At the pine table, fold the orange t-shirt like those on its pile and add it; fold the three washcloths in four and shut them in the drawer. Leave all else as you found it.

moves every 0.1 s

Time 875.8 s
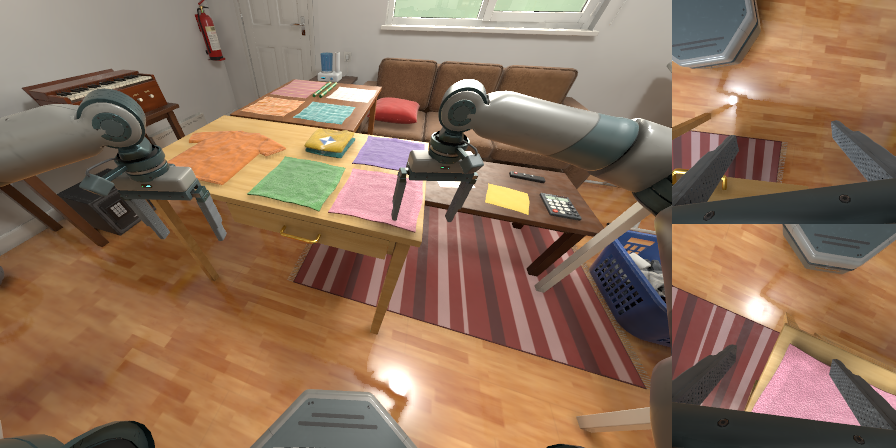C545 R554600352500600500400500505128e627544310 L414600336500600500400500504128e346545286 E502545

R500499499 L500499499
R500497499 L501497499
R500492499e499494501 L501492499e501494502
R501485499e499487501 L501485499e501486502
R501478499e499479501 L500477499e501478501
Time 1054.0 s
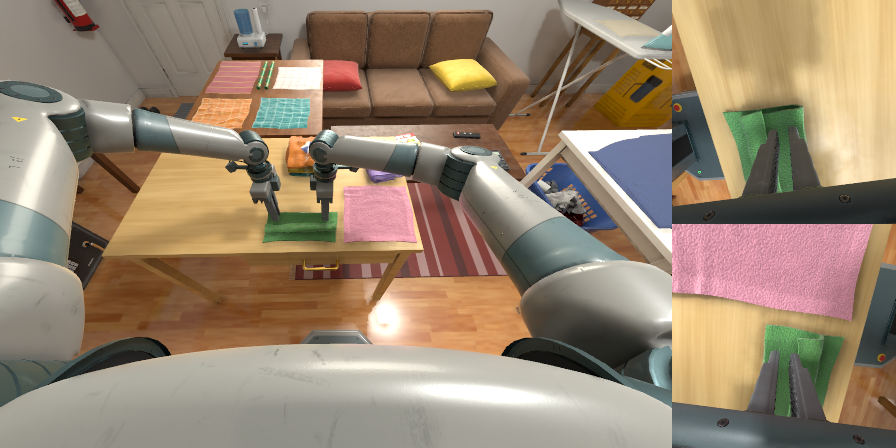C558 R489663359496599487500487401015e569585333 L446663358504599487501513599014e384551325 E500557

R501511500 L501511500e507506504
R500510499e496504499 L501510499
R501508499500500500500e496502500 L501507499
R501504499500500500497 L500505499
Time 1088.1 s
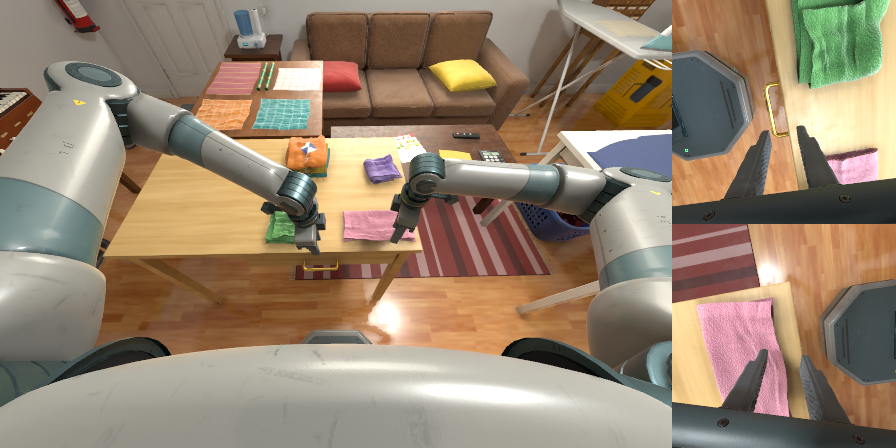C558 R544654337497600502467501406044e627578309 L481654325508599507500493600036e403549335 E500557

R466497515501520499504 L452496493503500499500
R466498515501520498500 L453497493503500499500
R466499514501520498503 L454497493503500500500
R468500514501520498500 L456498493502500500503
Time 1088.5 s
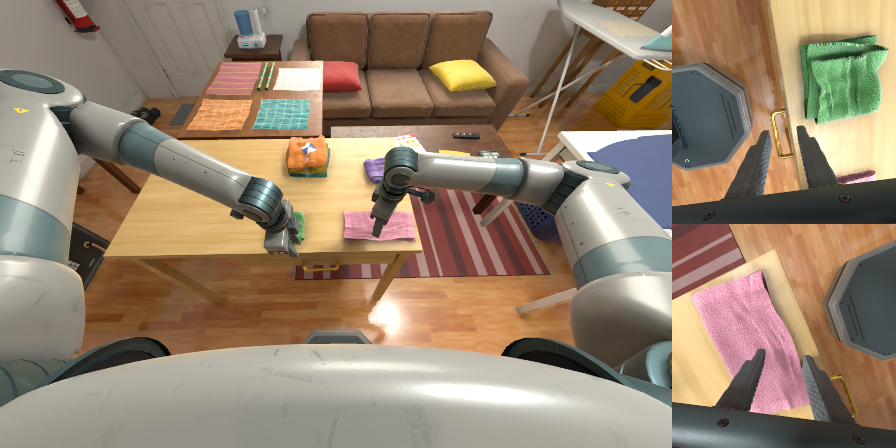C558 R534654342500600503448502415051e616581317 L467653323510599510500490600036e386549327 E500557

R469501514501520499504 L458497493502500500500
R471502513501520499500 L462497493502500499500e457502469
R473503512501520499503 L465497494502500499500e459508467
R476504511501520499500 L469498495502500500500e464508470
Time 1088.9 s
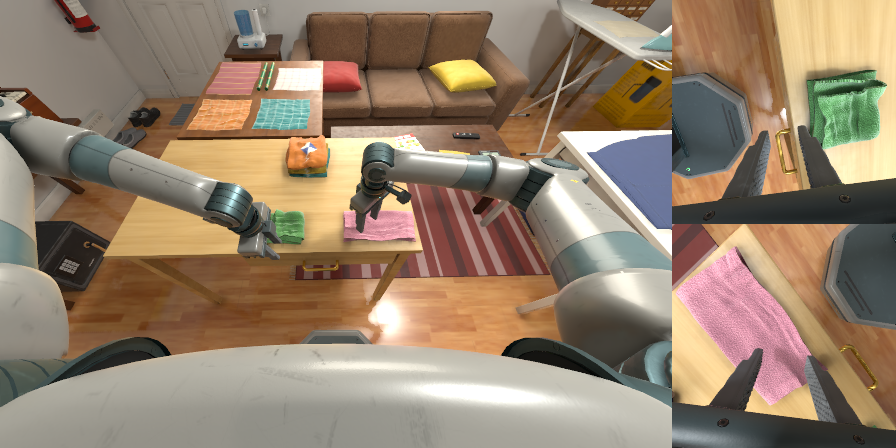C558 R523655347502600503427504432058e604585323 L453652321511599512500487599039e371549317 E500557

R478505510501520499504 L474498496502500500500e471505474
R481507508501520499500 L483499497e483500484
R484508507501520498500
R487509506501520498500
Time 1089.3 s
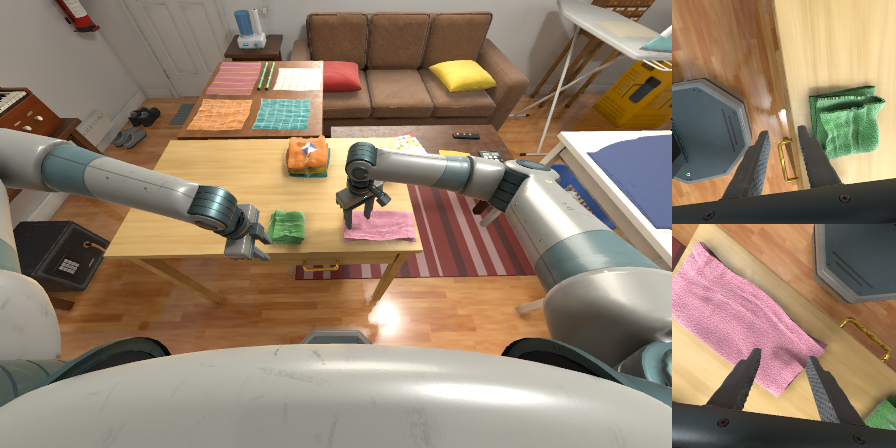C558 R516658350505600503413506452062e596588326 L447652321511598514500486599039e363550310 E500557

R489509505501520499500 L501499499
R491510504501520499500
R493510502501520499500
R495511501501520499500e487508501
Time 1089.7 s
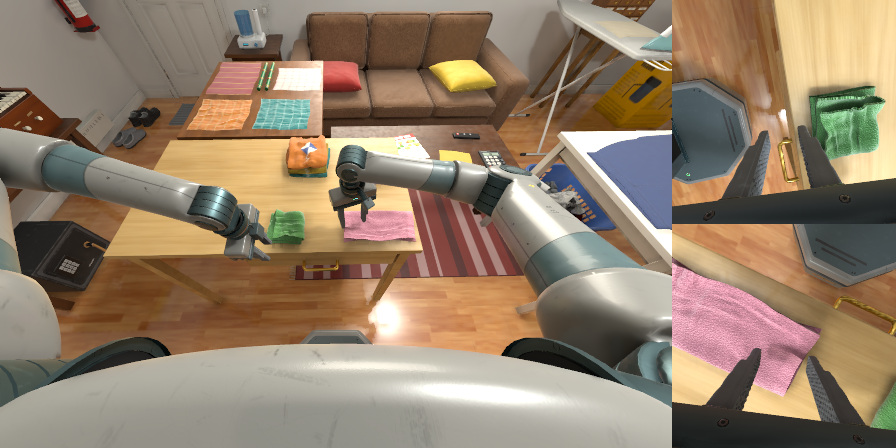C558 R513661352507600502404508474062e590592326 L447652320511598514500486599039e363550310 E500557

R497511501501520499500
R499511501501520499500
R499511500500519499500
R499511499500513499500
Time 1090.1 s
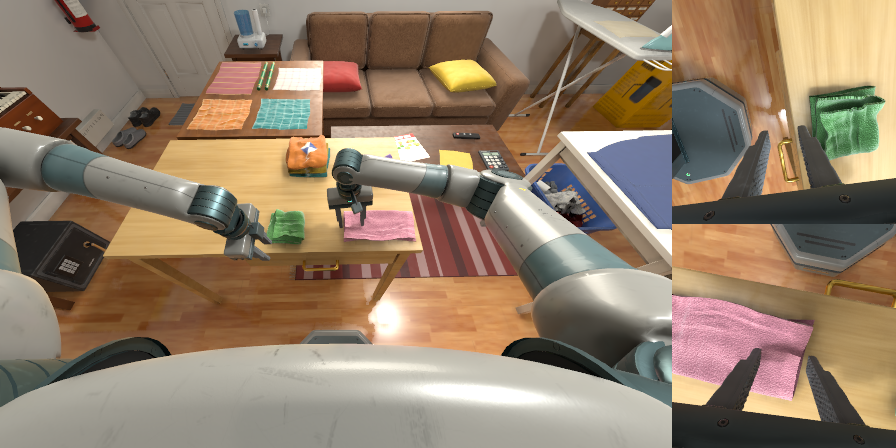C558 R512665352509600500400509497062e587595325 L447652320511598514500486599039e363550310 E500557

R500510499
R501509500
R501508499
R501506499
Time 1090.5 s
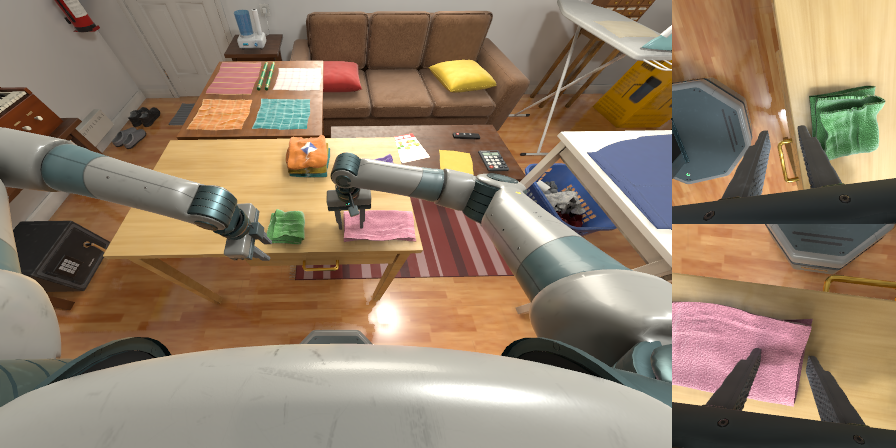C558 R512669352510600500400510500062e586597325 L447652320511598514500486599039e363550310 E500557

R501503499500500500494
hold
R503501499500500499493
R504500499
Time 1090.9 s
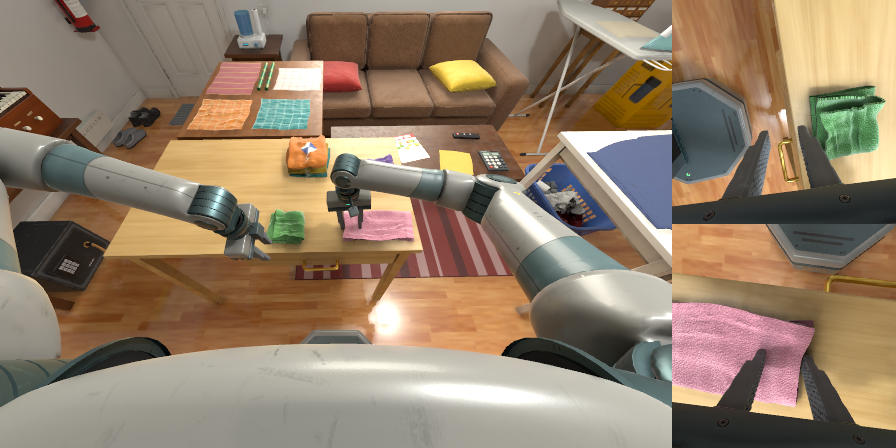C558 R512669352510599500401510500050e585597325 L447652321511598514500486599039e363550310 E500557

R504500499500500498492
R505500499500500498500
R505500499500500497495
R505500499500500497500
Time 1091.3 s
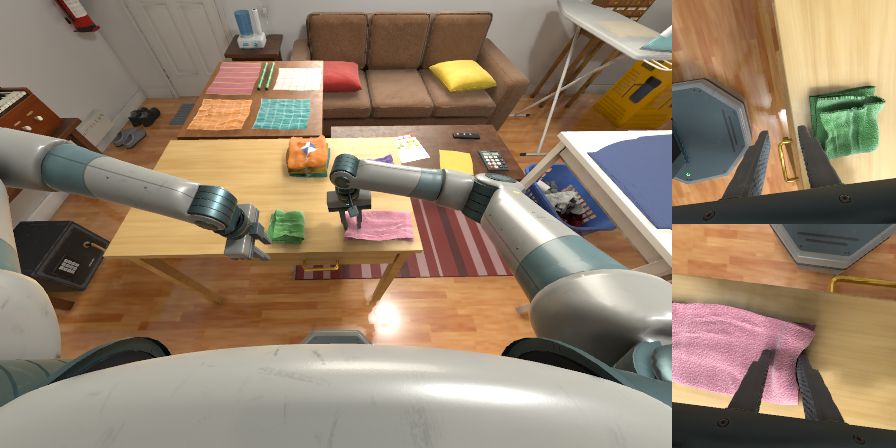C558 R514669352513599500401513500037e585597325 L447652321511598514500486599039e363550310 E500557

R505500499500500497494
R505500499500500496500
R505500499500500496494
R505500499500500494500
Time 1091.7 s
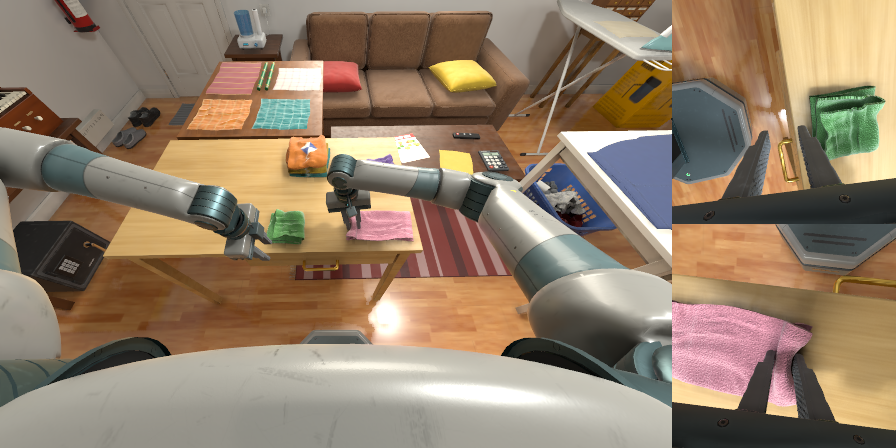C558 R515669352517598500402517500026e584596326 L447652321511598514500486599039e363550310 E500557

R505500499500500494493
R506500499500500493500
R506500499500500494492
R506500499500500495500
